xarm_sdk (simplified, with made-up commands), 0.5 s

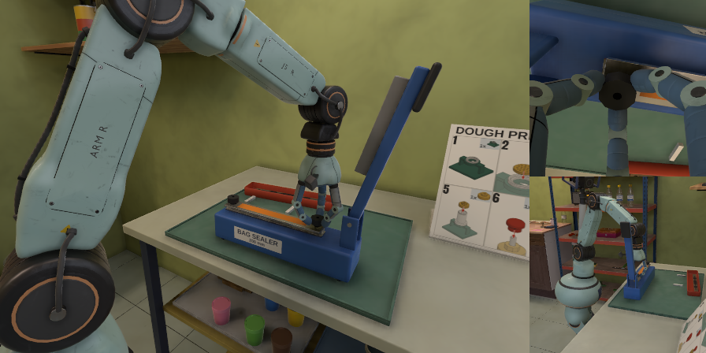R 327 -330 125, -1 -4 -100, 64 77 -3, 25, tips 0 -21 146, 18 10 146, -18 10 146. Base. Camera -266 -315 423, 93 17 -33, 18 -98 1
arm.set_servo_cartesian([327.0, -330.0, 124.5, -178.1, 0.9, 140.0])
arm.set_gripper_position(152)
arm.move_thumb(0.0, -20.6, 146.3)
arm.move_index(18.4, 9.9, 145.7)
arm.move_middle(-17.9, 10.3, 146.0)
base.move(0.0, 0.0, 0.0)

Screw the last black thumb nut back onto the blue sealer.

arm.set_servo_cartesian([326.5, -329.3, 124.5, -180.1, 2.3, 77.0])
arm.set_gripper_position(66)
arm.move_thumb(0.0, -12.1, 143.2)
arm.move_index(10.3, 3.5, 141.8)
arm.move_middle(-8.2, 4.1, 141.2)
base.move(-0.2, 0.2, 0.0)
